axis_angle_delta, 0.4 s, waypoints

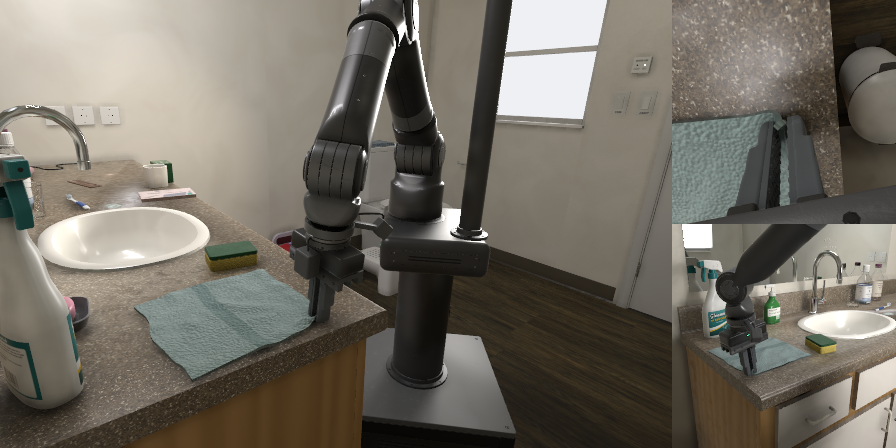R 225 594 827, 10 -9 -99, -75 64 -14, 8. Camera 135 1127 1139, 12 -95 -30, -99 -13 2

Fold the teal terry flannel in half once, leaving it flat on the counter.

position: 0.5 -0.5 0.0; rotation: -0.99 0.11 0.00 0.1; gripper: 0.7
